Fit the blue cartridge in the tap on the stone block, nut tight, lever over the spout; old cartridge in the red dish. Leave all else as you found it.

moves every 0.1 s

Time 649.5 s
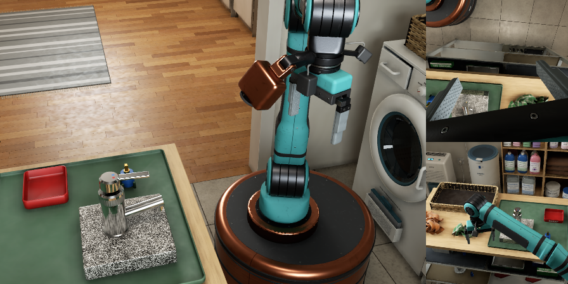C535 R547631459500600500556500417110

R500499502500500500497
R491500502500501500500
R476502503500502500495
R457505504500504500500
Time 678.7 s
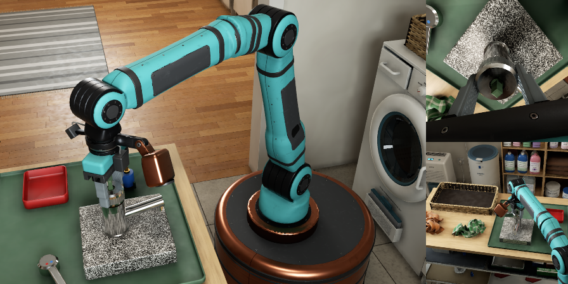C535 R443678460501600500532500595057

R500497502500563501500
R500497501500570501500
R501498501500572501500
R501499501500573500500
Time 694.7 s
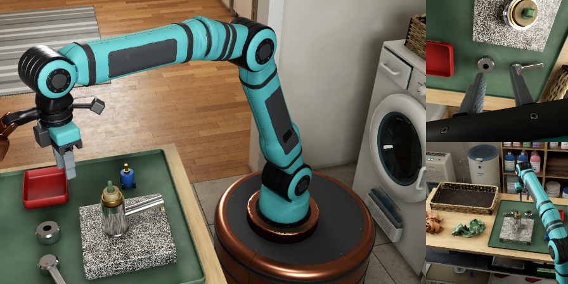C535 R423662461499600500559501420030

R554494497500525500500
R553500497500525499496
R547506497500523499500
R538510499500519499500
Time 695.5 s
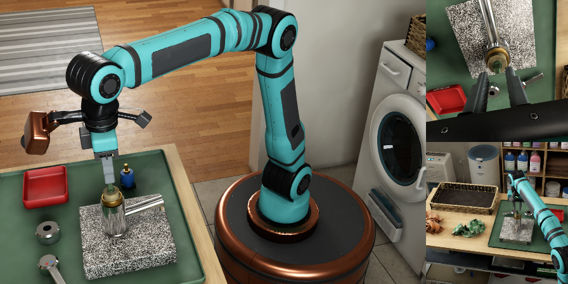C535 R443664460500600501528501404026

hold
hold
R500507501
R500514501
R500519501
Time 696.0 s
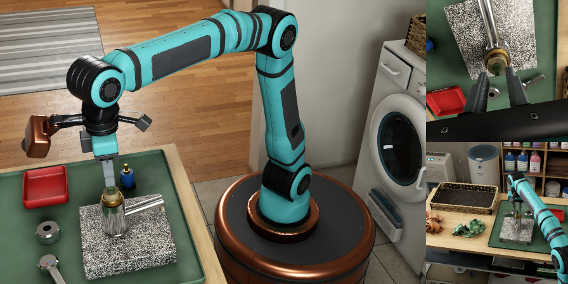C535 R443667460500600501528501404026

R500518501
R501513501
hold
hold
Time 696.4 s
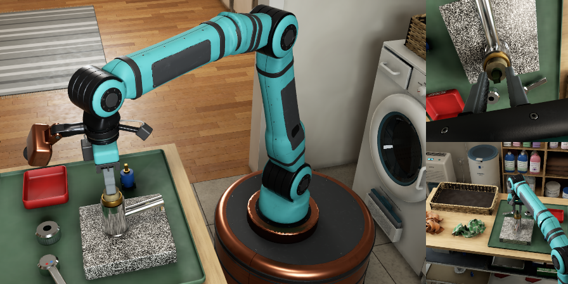C535 R443671460500600501528501404026

R501499502499500500474
hold
hold
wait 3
R500488501
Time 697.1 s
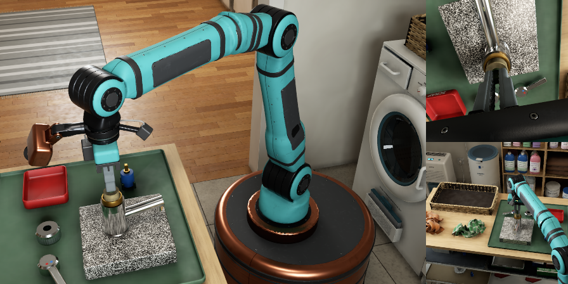C535 R443671460500600500528500404008

R500476501
R500459502
R497446505500500500500
R483449517
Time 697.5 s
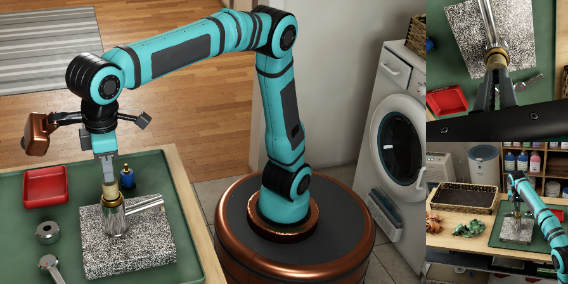C535 R443662460500600500528500404008

R466462531
R451479543
R444488550
R443494553
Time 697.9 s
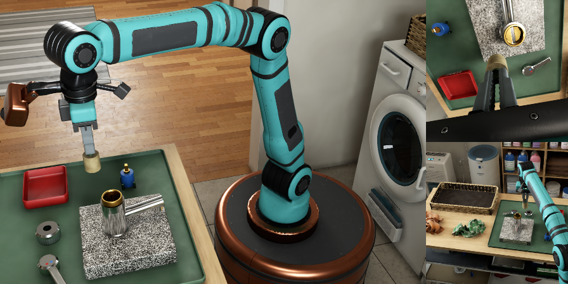C535 R430653470500600500528500404008

R443498553
R443505553
R443511552
R445519550
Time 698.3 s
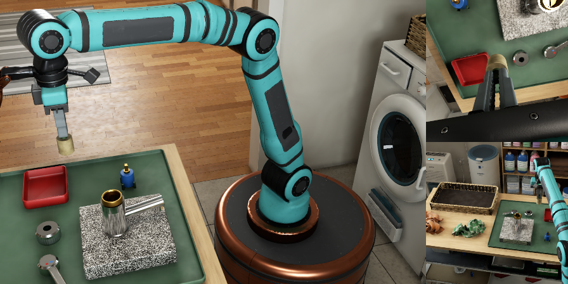C535 R412654486500600500528500404008

R448527548
R453539543
R459550537
R469560529
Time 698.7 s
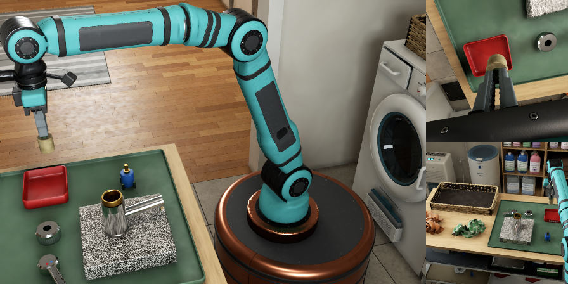C535 R396665499500600500528500404008

R479565521
R489560512
R495549507
R499531503
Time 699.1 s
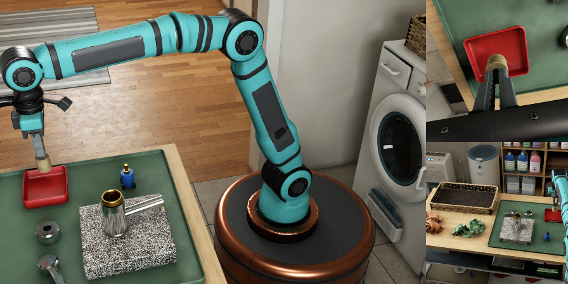C535 R390684505500600500528500404008

hold
R501505500
hold
hold
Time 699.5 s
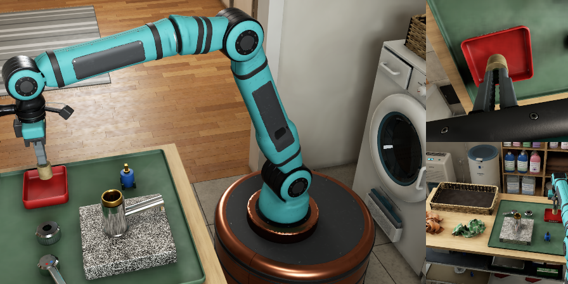C535 R390689505500600500528500404008

hold
hold
hold
R501498499
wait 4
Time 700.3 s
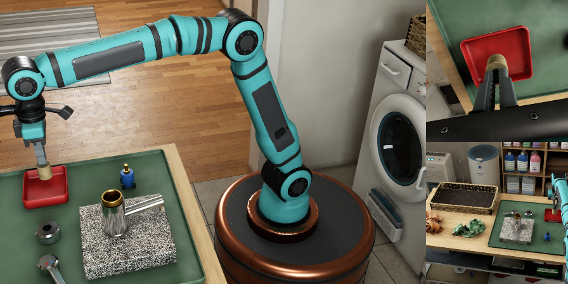C535 R390688505500600500528500404008

R502507500
R502516500
R502522500
R501522500
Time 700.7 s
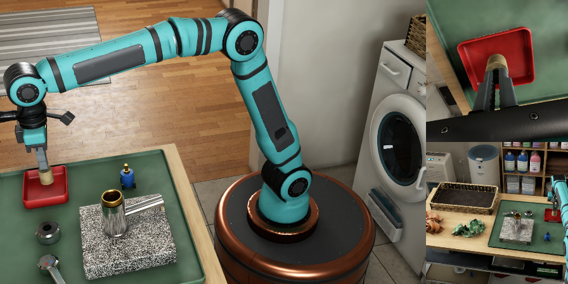C535 R390693504500600500528500404008

R501517500
R501513500
R501508500
hold
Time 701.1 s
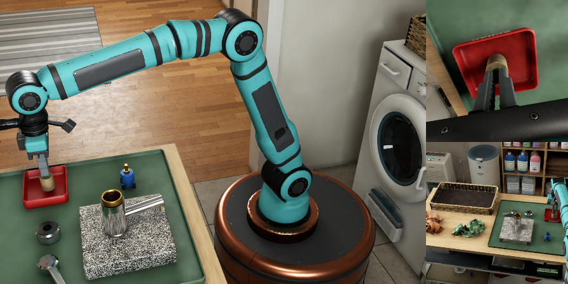C535 R390698504500600500528500404008

hold
hold
R501499501500500500518
hold
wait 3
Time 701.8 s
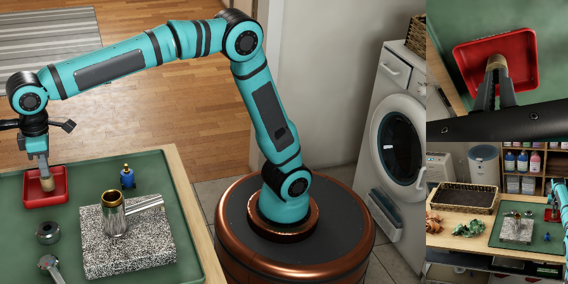C535 R390698505500600500528500404016

hold
hold
hold
R502496500
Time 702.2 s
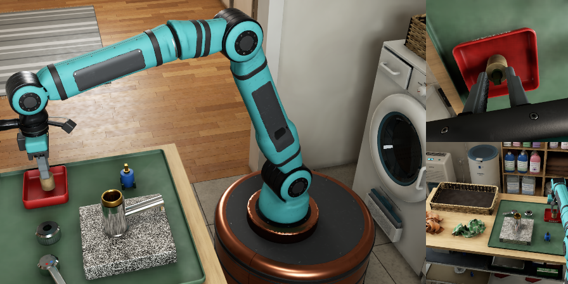C535 R390698505500600500528500404026

R503483500
R507469500
R524462502
R544464505
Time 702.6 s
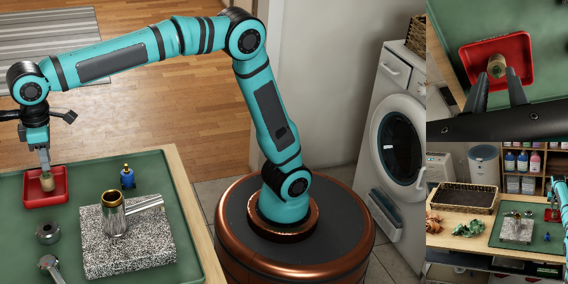C535 R393690505500600500528500404026

R562473507
R571482508
R575490508
R576495508
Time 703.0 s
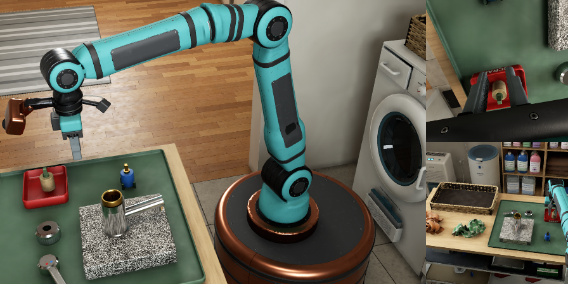C535 R415685508500600500528500404026

R576500509
R574505508
R562513507
R546518505
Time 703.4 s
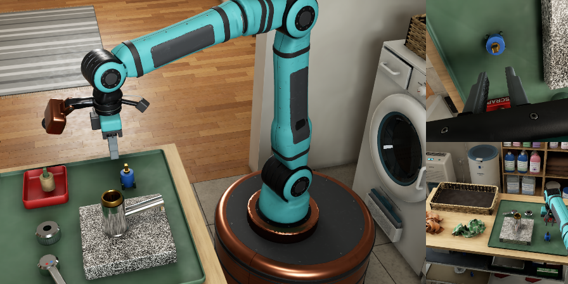C535 R436687510499600500528500404026

R527516504
hold
hold
hold
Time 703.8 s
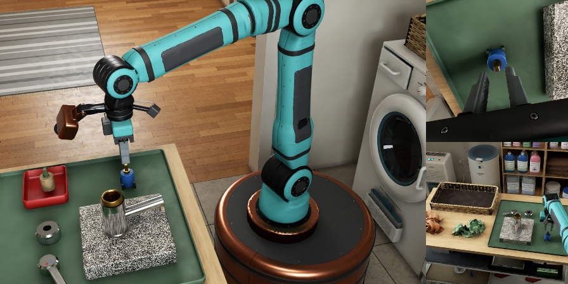C535 R441690511500600500528500404026

hold
R501509500500499500500
R501518500
R501524500
R501523501
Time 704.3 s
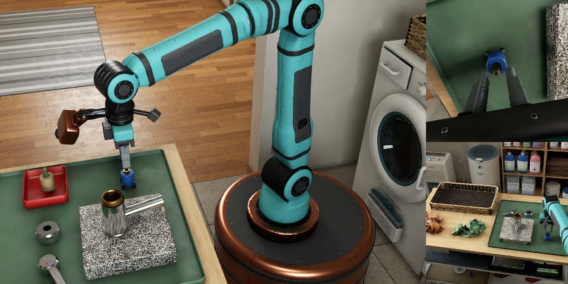C535 R441695511500600500529500404026

R501516501
hold
hold
R501500500500500500474
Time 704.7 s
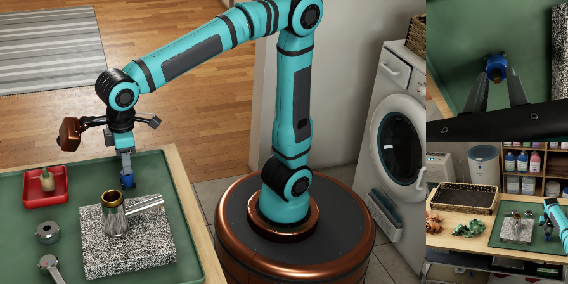C535 R441699511500600500529500404026

hold
hold
hold
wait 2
R501486500
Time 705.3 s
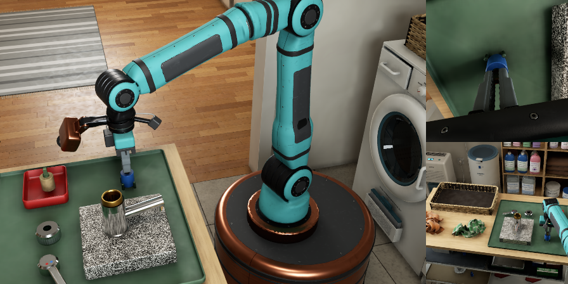C535 R441699511500600500529500404008

R501472500
R501453499
R501440496
R501433489
